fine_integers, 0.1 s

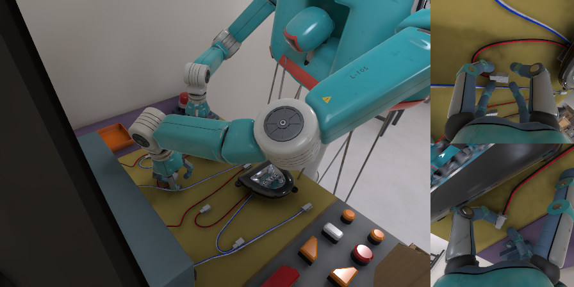R 365 -151 867, -1 -1 -100, 49 -87 0, 26, tips 0 -20 111, 96 0 109, 0 20 111, -96 0 109. L 472 82 884, -22 -19 -96, -7 -98 21, 40, tips 0 27 123, 27 0 123, 0 -26 123, -27 0 123. Base. Camera 497 575 1403, -20 -75 -63, -97 24 3
36515,-15076,86741,30375,7865,-153,2642,0,-1968,11111,9611,0,10855,0,2014,11116,-9612,0,10869,47221,8207,88420,29201,-1374,-3126,4003,0,2699,12318,2675,0,12316,0,-2644,12348,-2659,0,12324,0,0,0

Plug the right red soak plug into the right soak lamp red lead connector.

36441,-15063,86014,30289,7827,-121,2745,0,-2034,11162,9604,0,10863,0,1994,11171,-9541,0,10878,48198,8994,88384,29202,-1379,-3116,4046,0,2706,12316,2687,0,12311,0,-2686,12352,-2671,0,12319,0,0,1
